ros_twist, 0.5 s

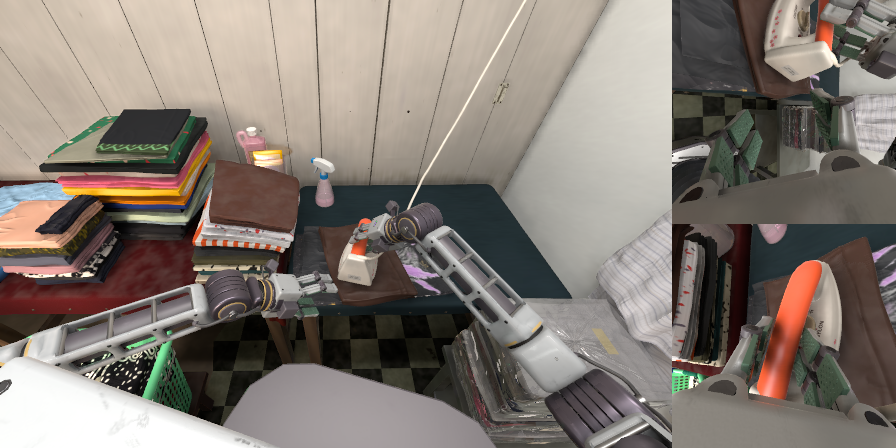R 632 83 877, 35 54 -77, 0 -82 -58, 40. L 432 153 867, 53 -58 -62, 41 -46 79, 75. Camera 104 23 1458, 69 19 -70, 26 -97 0

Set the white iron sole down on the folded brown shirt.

right_twist: {linear: {x: -0.003, y: 0.001, z: 0.008}, angular: {x: 0.00, y: 0.00, z: 0.00}}
right_gripper: {position: 0.057}
left_twist: {linear: {x: 0.000, y: 0.000, z: 0.000}, angular: {x: 0.00, y: 0.00, z: 0.00}}
left_gripper: {position: 0.075}
